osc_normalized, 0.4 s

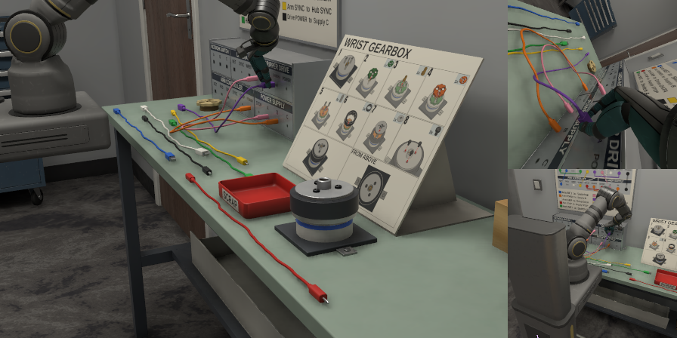R 576 14 935, 32 5 -95, 0 100 5, 5, tips 14 26 105, 13 50 105, 6 38 53. Base. Camera -57 -1496 1224, 35 89 -30, 93 -38 -4

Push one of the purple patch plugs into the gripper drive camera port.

[0.000, -0.001, -0.002, 0.000, 0.000, 0.000, 1.00, 0.003, 0.063, -0.037, 0.016, -0.059, -0.042, 0.000, 0.000, 0.000, 0.000, 0.000, 0.000]
